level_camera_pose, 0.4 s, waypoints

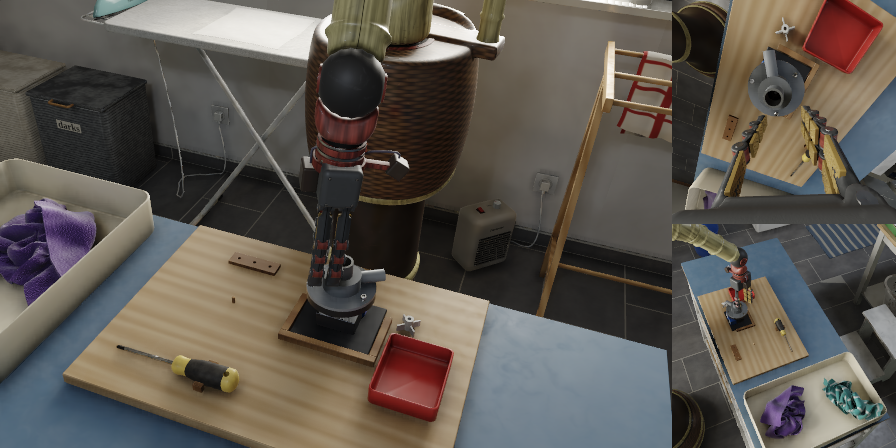R 5 589 725, -10 99 2, 13 4 -99, 55. Camera 759, 2 59 81, 100 -4 0
R501647431490599502513504401055

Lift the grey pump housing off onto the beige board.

R509643437500600500523500403055
